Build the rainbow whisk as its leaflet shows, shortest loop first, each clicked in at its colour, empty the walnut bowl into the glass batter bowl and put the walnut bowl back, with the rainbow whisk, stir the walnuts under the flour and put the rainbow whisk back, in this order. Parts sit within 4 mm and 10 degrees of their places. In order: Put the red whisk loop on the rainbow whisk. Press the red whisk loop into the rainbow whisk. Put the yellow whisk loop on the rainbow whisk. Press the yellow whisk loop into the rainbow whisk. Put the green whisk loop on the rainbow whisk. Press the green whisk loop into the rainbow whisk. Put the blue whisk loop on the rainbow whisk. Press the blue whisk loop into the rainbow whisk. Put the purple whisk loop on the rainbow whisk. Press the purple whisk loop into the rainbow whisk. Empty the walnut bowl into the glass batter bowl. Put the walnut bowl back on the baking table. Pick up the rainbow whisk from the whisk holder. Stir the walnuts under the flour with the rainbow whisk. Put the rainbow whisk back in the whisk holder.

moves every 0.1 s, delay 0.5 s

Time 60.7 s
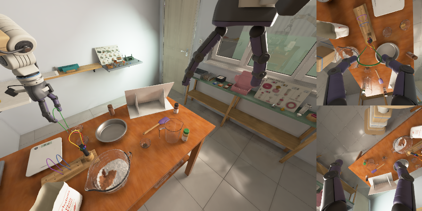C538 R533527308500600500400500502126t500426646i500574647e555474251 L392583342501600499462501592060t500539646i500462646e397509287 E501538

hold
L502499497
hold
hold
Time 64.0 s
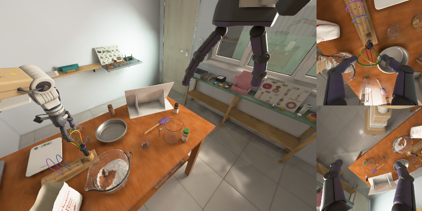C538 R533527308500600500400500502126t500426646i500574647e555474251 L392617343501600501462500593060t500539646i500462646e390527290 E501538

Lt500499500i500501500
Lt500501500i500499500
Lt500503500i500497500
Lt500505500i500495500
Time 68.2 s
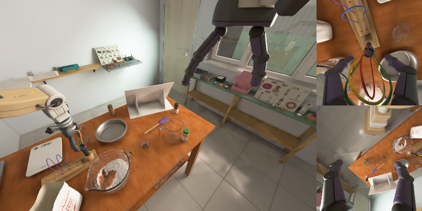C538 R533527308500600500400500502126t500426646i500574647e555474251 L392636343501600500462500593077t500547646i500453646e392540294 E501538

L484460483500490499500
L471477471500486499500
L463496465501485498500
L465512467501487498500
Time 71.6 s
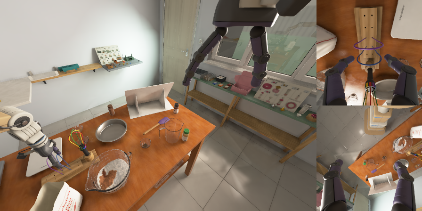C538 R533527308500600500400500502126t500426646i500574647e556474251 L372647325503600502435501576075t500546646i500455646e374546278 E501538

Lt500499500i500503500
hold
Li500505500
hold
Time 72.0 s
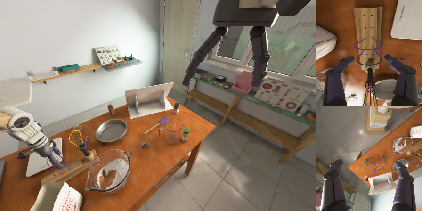C538 R533527308500600500400500502126t500426646i500574647e555474251 L372647325503600503435500576070t500543646i500457647e374546278 E501538

Lt500497499
hold
L501494499
L501487499
L501478498
L502470498
L502461499499500501500
L503450500
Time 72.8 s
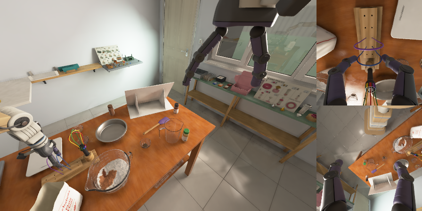C538 R533527308500600500400500502126t500426646i500574647e555474251 L372647325503600503435500576060t500538646i500462647e374546277 E501538

L504443501498500502500
L504439501e507469504
L506438502498499502500e511467507
L509439504498497501500e517463510
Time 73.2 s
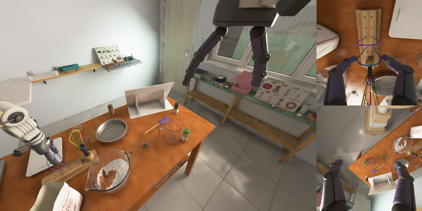C538 R533527308500600500400500502126t500426646i500574647e556474251 L372640325503600503435500576060t500538646i500462647e372542275 E501538

L514443508498494501500e524461514
L519447514499489501500e531463518
L524451518499487500500e537466521
L525458518499487500500e540472521
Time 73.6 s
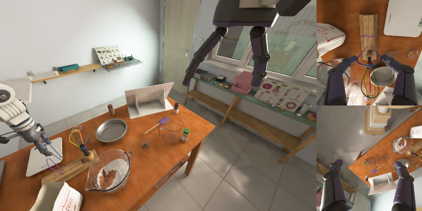C538 R533527308500600500400500502126t500426646i500574647e556474251 L373618326501600502435500576060t500538646i500462647e372532274 E501538

L524466517500488500500e538480521
L523478516500490500500e535489519
L521489515500493500500e531497518
L519496513500495500500
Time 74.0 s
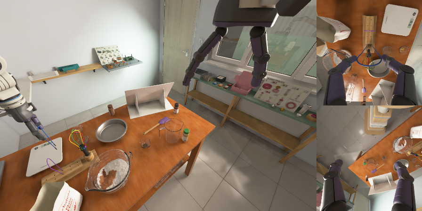C538 R533527308500600500400500502126t500426646i500574647e556474252 L377595330500600500428500570060t500538646i500462647e380516277 E501538

L514499509
L508499503
hold
hold
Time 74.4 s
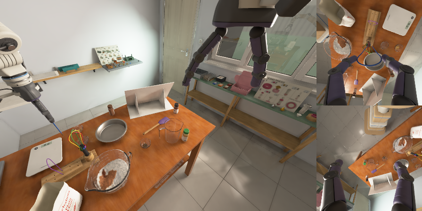C538 R533527308500600500400500502126t500426646i500574647e555474251 L387581338500600500417500556060t500538646i500462647e393507284 E501538

hold
hold
hold
L502500497
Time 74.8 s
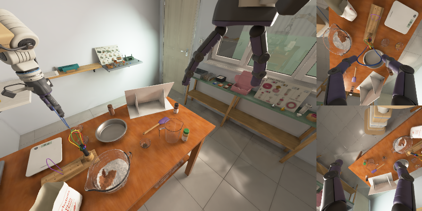C538 R533527308500600500400500502126t500426646i500574647e555474251 L392580343500600499415501553060t500538646i500462647e400507288 E501538

hold
hold
L502498497
hold
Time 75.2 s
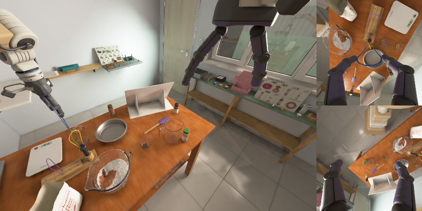C538 R533527308500600500400500502126t500426646i500574647e555474251 L392580343500600499415501553060t500538646i500462647e400507288 E501538

L502501498500499500500
L502506498499499500500
L503511498499499500500
L503513498
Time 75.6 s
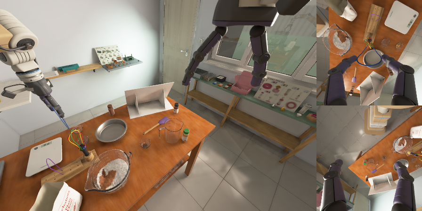C538 R533527308500600500400500502126t500426646i500574647e555474251 L392581343500600499415501553060t500538646i500462647e400507288 E501538

L501517497
L501524497500500499500
L501529497
L502534498
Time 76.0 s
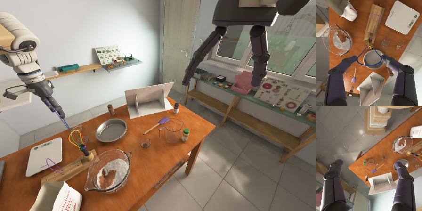C538 R533527308500600500400500502126t500426646i500574647e555474251 L392582343500600498415501552060t500538646i500462647e400508289 E501538

L502536498
L501537498
L501533498
L501527498
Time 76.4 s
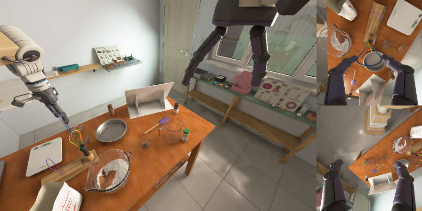C538 R533527308500600500400500502126t500426646i500574647e555474251 L392592343501600498414502552060t500538646i500462647e397512289 E501538

L502516498
L502507498
hold
L501498498
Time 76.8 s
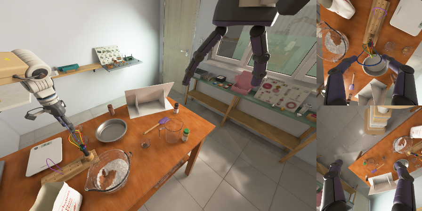C538 R533527308500600500400500502126t500426646i500574647e555474251 L392607342501600498414502552060t500538646i500462647e393520290 E501538

hold
hold
hold
L501498498
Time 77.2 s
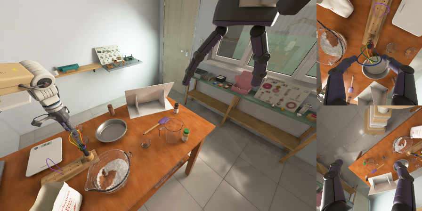C538 R533527308500600500400500502126t500426646i500574647e555474251 L393614342501600498414502552060t500538646i500462647e392525291 E501538

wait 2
L500499499
L500501500
L501502499
L502502498
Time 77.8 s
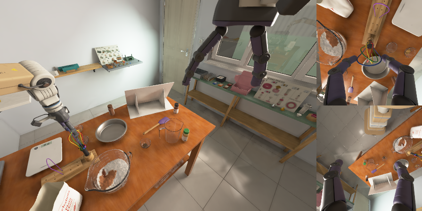C538 R533527308500600500400500502126t500426646i500574647e555474251 L392614342501600498414502552060t500538646i500462647e392525291 E501538

L501501498
hold
hold
hold
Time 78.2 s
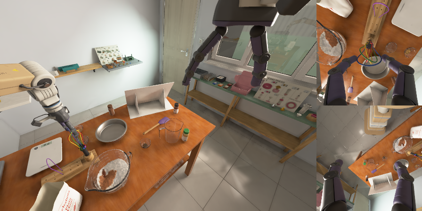C538 R533527308500600500400500502126t500426646i500574647e555474251 L392614343501600498414502552060t500538646i500462647e392525291 E501538

L502500498
L502502498
L502503498
L501503498t500498500i500503499e503508504
Lt500499500i500501500e502507503
Lt500501500i500499500
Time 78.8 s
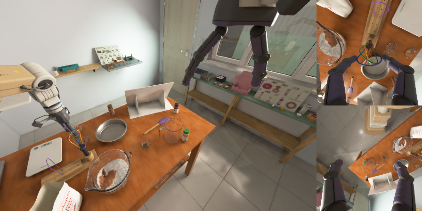C538 R533527308500600500400500502126t500426646i500574647e555474251 L392615343501600498414502552060t500538646i500462647e392526292 E501538

Lt500503500i500497500
Lt500505500i500495500
Lt500508500i500492500
Lt500506500i500494500
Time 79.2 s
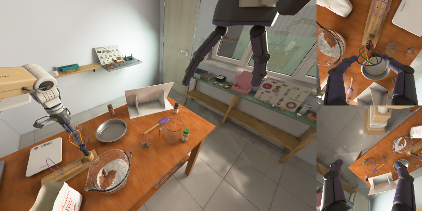C538 R533527308500600500400500502126t500426646i500574647e555474251 L392617343501600498414502552060t500538646i500462647e392528292 E501538

hold
L502500498
L502507498501500501500
L502516498
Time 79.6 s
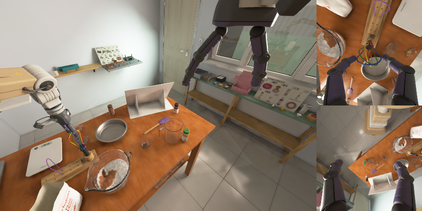C538 R533527308500600500400500502126t500426646i500574647e555474251 L392618343501600498414502552065t500541646i500459647e392528292 E501538

L501524497501500501500e499521503
L501529497e500524504
L501526497e501520504
L502518498501500500500e502514503
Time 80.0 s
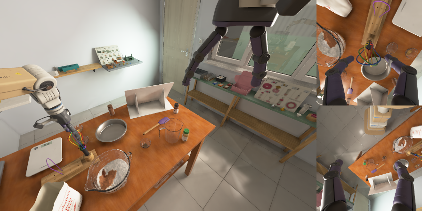C538 R533527308500600500400500502126t500426646i500574647e555474251 L392618343501600498414502552077t500547646i500454647e392528292 E501538

L502510498
hold
hold
hold
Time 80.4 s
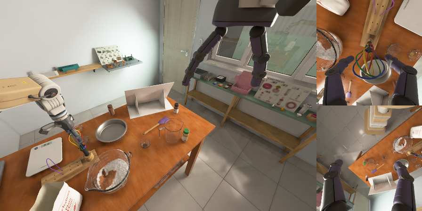C538 R533527308500600500400500502126t500426646i500574647e555474251 L392628343500600499414501552077t500547646i500454647e391536292 E501538

L501499498
L501501498
L501502498
L501503498
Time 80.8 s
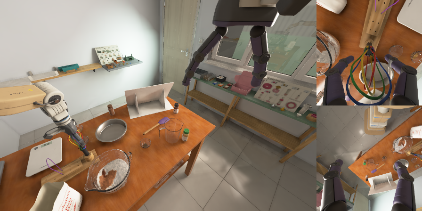C538 R533527308500600500400500502126t500426646i500574647e555474251 L392633343500600500414500552077t500547646i500454647e391539293 E501538

L501503498
L501505498
L501506497
L501508497
hold
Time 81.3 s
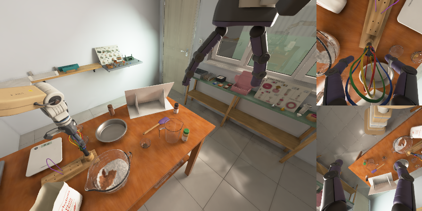C538 R533527308500600500400500502126t500426646i500574647e555474251 L392634343500600500414500551077t500547646i500454647e391539293 E501538

L500508497
hold
L500499499500500500500
L500499498
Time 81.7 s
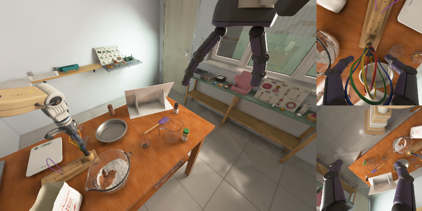C538 R533527308500600500400500502126t500426646i500574647e554474252 L392635343500600500414500552077t500547646i500454647e391540294 E501538

hold
hold
hold
hold
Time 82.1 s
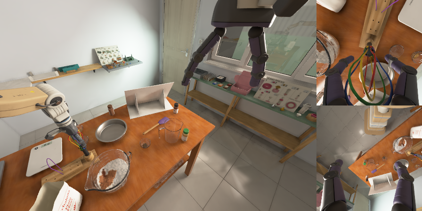C538 R533527308500600500400500502126t500426646i500574647e554474252 L392635343500600500414500551077t500547646i500454647e391540294 E501538

hold
L501490497499501501500t500499500
L501478497499502501500i500501500
L501461498500504500500
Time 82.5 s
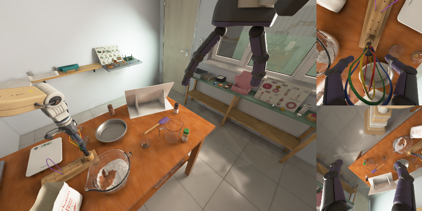C538 R533527308500600500400500502126t500426646i500574647e555474251 L392634343500600500414500551077t500547646i500454647e391540293 E501538

L501449497500505500500
L498443494500506500500
L492447489500506500500
L479463478501508499500
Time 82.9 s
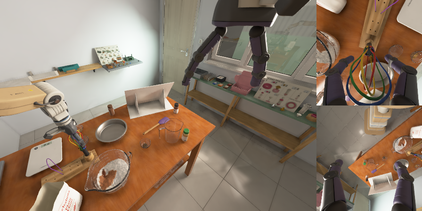C538 R533527308500600500400500502126t500426646i500574647e555474251 L392632343500600500415500552077t500547646i500454647e391539293 E501538

L465481468501509499500
L460503463501509499500
L463518465501509499500
L472533473500508500500e481515481
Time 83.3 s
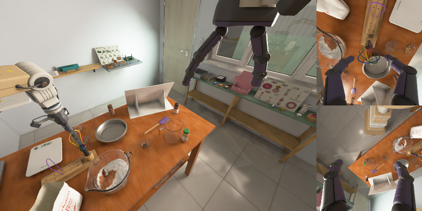C538 R533527307500600500400500502126t500426646i500574647e555474251 L391612342500600501419499558076t500546646i500454647e389528290 E501538

L480543479500506500500e488520490
L485545484500504500500e490528493
L485543485500504500500e492531495
L487534487e496525497
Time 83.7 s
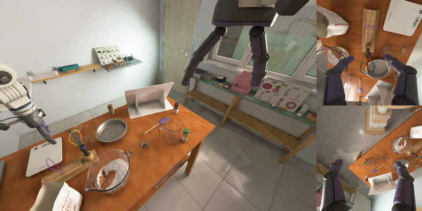C538 R533527308500600500400500502126t500426646i500574647e555474251 L377608330502600503427499568076t500546646i500454647e376524277 E501538

L491523490501502501500e497516497
L497511494e499511498
Le500506500
hold
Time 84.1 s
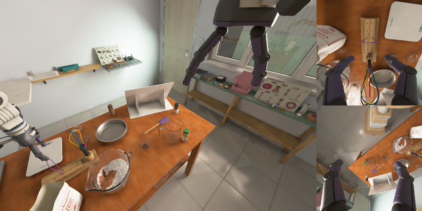C538 R533527308500600500400500502126t500426646i500574647e555474251 L368625322502600502433500574075t500546646i500455647e369532271 E501538

hold
hold
hold
L501505499500500499500
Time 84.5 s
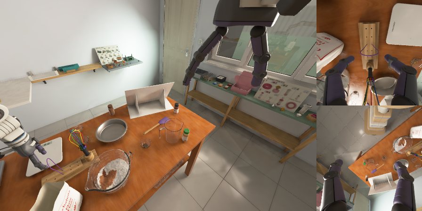C538 R533527308500600500400500502126t500426646i500574647e556474251 L365634319502600502435499576075t500546646i500455647e368540269 E501538

L501512500500501498500
L501517500
L501519500
L502517499
L502513499
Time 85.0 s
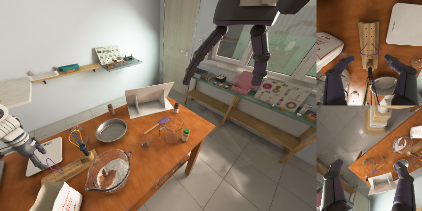C538 R533527308500600500400500502126t500426646i500574647e555474251 L365634319502600502435499576075t500546646i500455647e367540268 E501538

L501507498
hold
hold
hold
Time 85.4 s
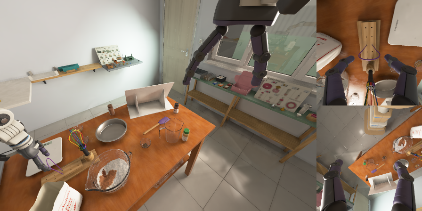C538 R533527308500600500400500502126t500426646i500574647e555474251 L365641319504600502436501577075t500546646i500455647e369543271 E501538

hold
hold
hold
L502498499
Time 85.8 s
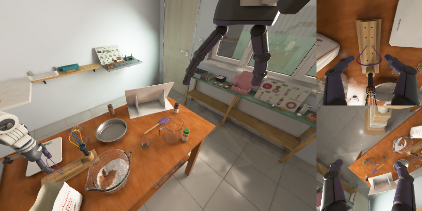C538 R533527308500600500400500502126t500426646i500574647e555474251 L365646319504600502436501577075t500546646i500455647e370545272 E501538

hold
hold
L501498499
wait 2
L501498497
Lt500489500i500512500
L501497498
Lt500497500i500502500
Lt500499500i500502500
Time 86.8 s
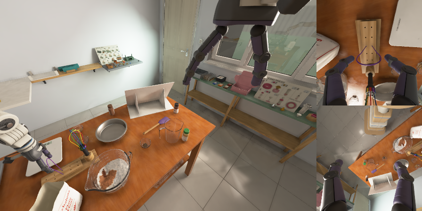C538 R533527308500600500400500502126t500426646i500574647e555474251 L365645320504600502436501576075t500546646i500455647e370545272 E501538

hold
Lt500497500i500504500
Li500504499
hold
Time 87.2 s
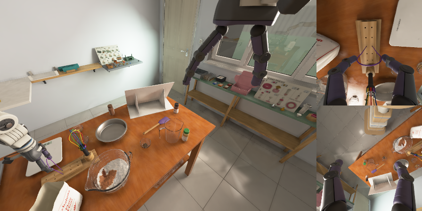C538 R533527308500600500400500502126t500426646i500574647e555474251 L365645320504600502436501577060t500538646i500462647e370545272 E501538

hold
L501491498
L501483498
L501476499
L502470499
L503459500499500501500
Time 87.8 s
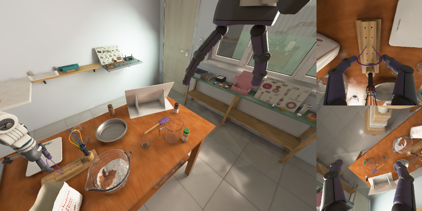C538 R533527308500600500400500502126t500426646i500574647e555474251 L365645320504600502436501577060t500539646i500462647e370545272 E501538

L504451501498500502500
L506445502498498502500e506474506
L509443503498496502500e509470509
L514446508498489501500e514468513
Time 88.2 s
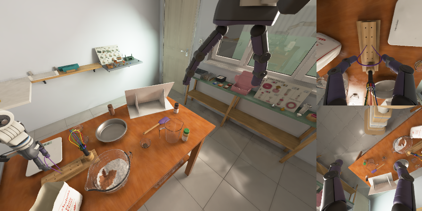C538 R533527308500600500400500502126t500426646i500574647e555474251 L365640319504600503436500576060t500539646i500462646e368543270 E501538

L519449513498481500500e520467518
L522453516499476500500e525466521
L524454517499474500500e528468520
L524454517499474500500e531470520
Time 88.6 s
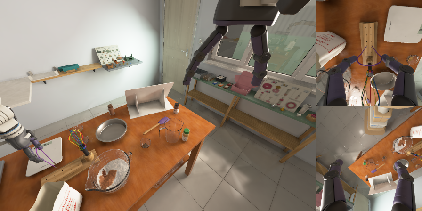C538 R533527308500600500400500502126t500426646i500574647e555474251 L366621320502600502435500576060t500539646i500462646e368534268 E501538

L525454518500474500500e535471520
L524461517500475500500e537476520
L524467516500476500500e537482520
L523477516500480500500e534490520
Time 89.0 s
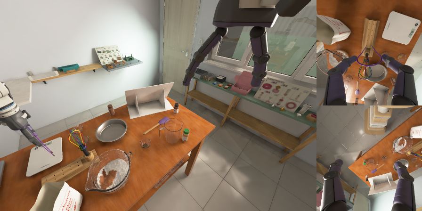C538 R533527308500600500400500502126t500426646i500574647e555474252 L372601326501600500419501559060t500539646i500462646e374521273 E501538

L522488515500483500500e530497519
L519496513500487500500e526501517
L516498510500490500500e521502513
L510499505500494500500
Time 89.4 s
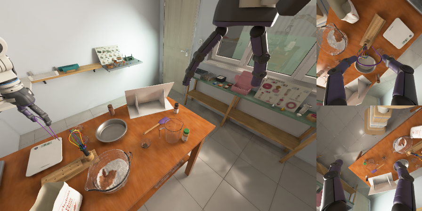C538 R533527308500600500400500502126t500426646i500574647e555474251 L381583334501600500403501524060t500539646i500462646e387509280 E501538

hold
hold
hold
hold
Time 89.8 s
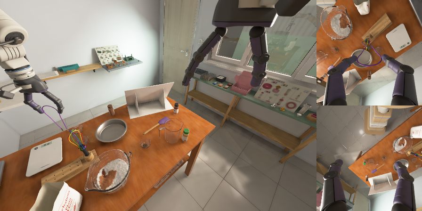C538 R533527308500600500400500502126t500426646i500574647e555474251 L390577341501600500400501499060t500539646i500462646e398506286 E501538

hold
L502499496
L502499496
hold
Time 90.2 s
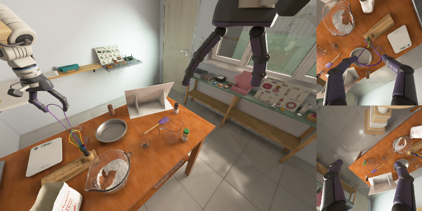C538 R533527307500600500400500502126t500426646i500574647e555474251 L392577343501600500400501493060t500539646i500462646e401506288 E501538

hold
L503504497500499501500
L504510497
L503515497499500501500
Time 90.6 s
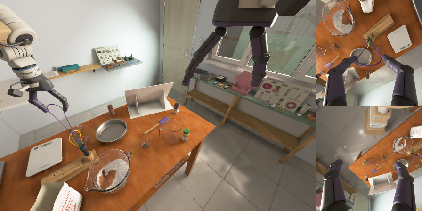C538 R533527308500600500400500502126t500426646i500574647e555474251 L392577343501600500400501494060t500539646i500462646e401506288 E501538

L502517498
L502522498
L502528497
L501533497
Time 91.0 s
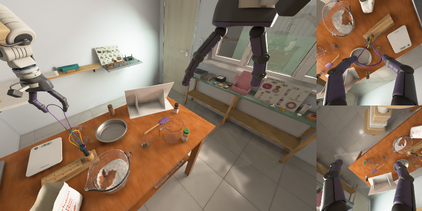C538 R533527308500600500400500502126t500426646i500574647e555474251 L392578342500600500400500493060t500539646i500462646e400506288 E501538

L501537498
L501538498
L502536498
L502531498
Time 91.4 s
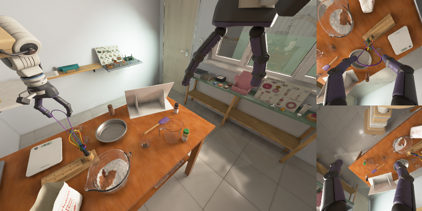C538 R533527308500600500400500502126t500426646i500574647e555474251 L393586342499600499400499493060t500539646i500462646e397510288 E501538

L502523498
L501512498
L501503498
hold
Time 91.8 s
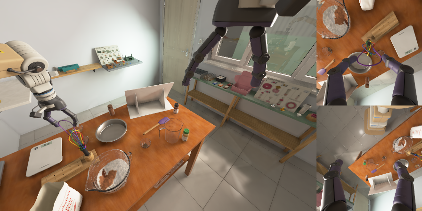C538 R533527308500600500400500502126t500426646i500574647e555474251 L392602342499600498400499493060t500539646i500462646e393518289 E501538

hold
hold
hold
hold
